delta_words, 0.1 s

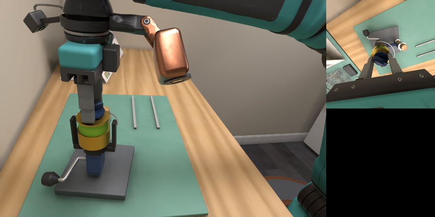R -101 212 330, 0 100 0, 0 0 100, 41. Base. Camera 408, 6 52 85, 99 -11 0

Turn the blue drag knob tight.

R right 0 cw 3 close 12
